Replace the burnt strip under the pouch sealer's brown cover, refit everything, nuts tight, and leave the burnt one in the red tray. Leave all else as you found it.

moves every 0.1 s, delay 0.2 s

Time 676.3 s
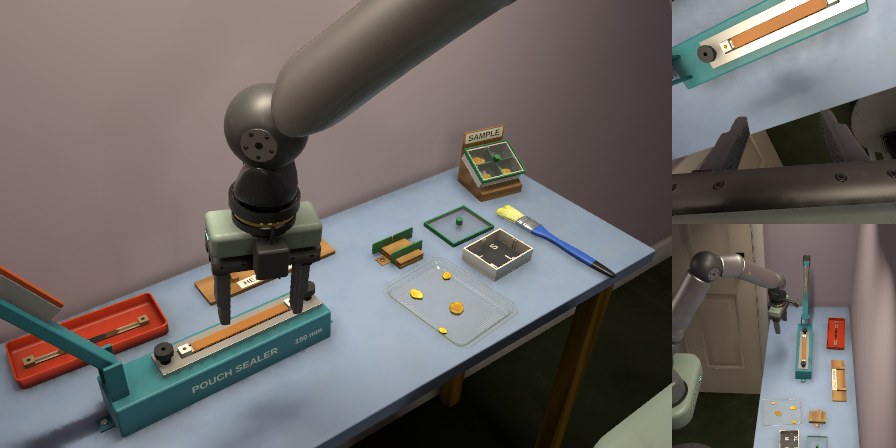C535 R479628390492600502595507530070e557517378

hold
hold
hold
hold
hold
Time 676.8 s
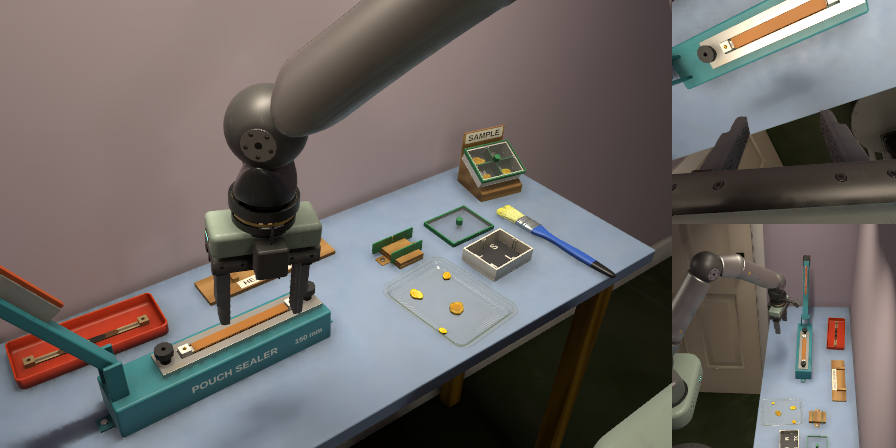C535 R479628390492600502595507530070e557517378

done
